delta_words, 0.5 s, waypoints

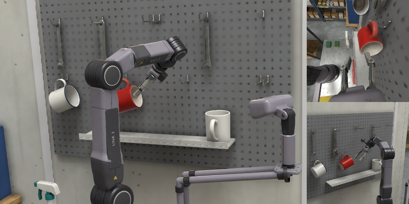R -63 308 1656, -60 70 39, 28 -27 92, 38. Camera 1791, -1 21 98, 100 6 0

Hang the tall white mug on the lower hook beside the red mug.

R right 58 down 5 near 51 tipaway 3 ccw 17 tipright 27
